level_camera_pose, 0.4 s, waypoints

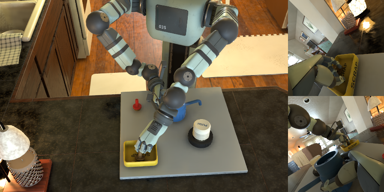R 90 831 801, 81 17 -56, -57 -2 -82, 73, tips 12 -3 105, 17 83 105, 3 82 107, -11 82 104. L -26 843 623, -20 98 -4, 57 15 81, 11, tips 12 -22 105, 24 -55 105, 4 -37 99, -9 -36 47. Base. Camera 1799, -2 69 72, 100 3 0
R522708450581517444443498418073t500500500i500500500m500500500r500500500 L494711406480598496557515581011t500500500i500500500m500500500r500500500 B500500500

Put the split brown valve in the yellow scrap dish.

R522708450581517444443498418058t500528501i499487502m502486499r501495501 L494711406480598496557515581020t499504500i500490498m500501500
